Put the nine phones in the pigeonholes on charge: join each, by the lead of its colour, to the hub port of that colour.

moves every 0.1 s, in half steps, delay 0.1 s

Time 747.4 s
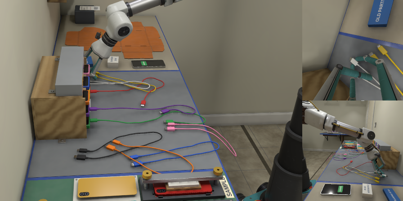C530 R435681602442582504582558495045t500553655i514509699m485509699e552587635

Ri503500500
Ri503500501m499502501
Ri503500501m498501502
Ri502501501m498500503
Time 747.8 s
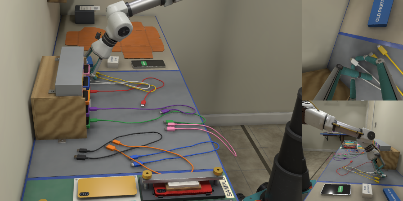C530 R435681602442582504582558495046t500553655i516508699m485510698e552587635

Ri500501501m497500504
R502496500i498501500m497500503
R502490498m496500502
R502482498i498500499m496502500
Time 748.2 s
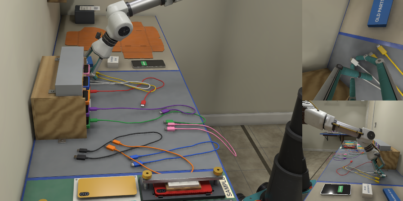C530 R435681602443582504582558495046t500553655i517509700m485508701e552587635

R504468497m496503498
R510456499498498500500m500502498
R528448498498488500500m502500499
R548450495500478500500m503499500
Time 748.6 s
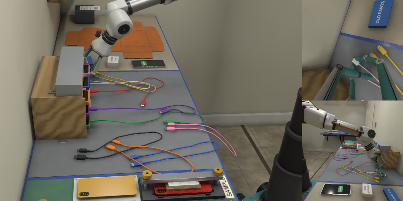C530 R435677602443582504582558495048t500553655i515509699m482510700e553584638

R564462493500470500500
R572472492500468500500
R568482492500470500500
R557488492500474500500
